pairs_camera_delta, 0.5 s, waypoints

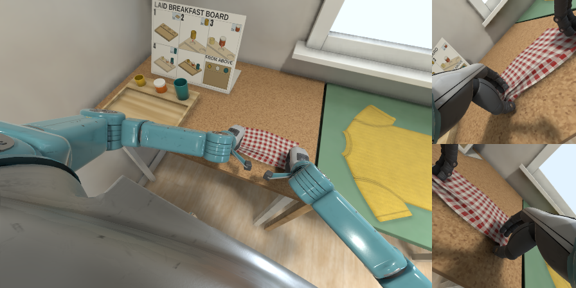R 246 77 608, 5 42 90, 40 -84 37, 35, tips 14 22 124, 21 72 125, 4 72 125. L 72 7 653, 5 43 90, -40 84 -37, 34, tips 14 -22 125, 21 -71 126, 4 -71 126. Base. Head 28 57. Camera 572, 0 -54 -84

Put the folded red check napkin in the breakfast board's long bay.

R: position x=+3 y=-4 z=+6 rotation rx=+0.0 ry=+0.1 rz=+0.0 grip=-22 thumb thumb_x=+1 thumb_y=+5 thumb_z=+0 index index_x=+0 index_y=-10 index_z=+0 middle middle_x=+0 middle_y=-10 middle_z=+0 | L: position x=+3 y=-3 z=+5 rotation rx=+0.1 ry=+0.0 rz=+0.0 grip=-22 thumb thumb_x=+1 thumb_y=-10 thumb_z=+0 index index_x=+0 index_y=+14 index_z=-1 middle middle_x=+0 middle_y=+12 middle_z=-1
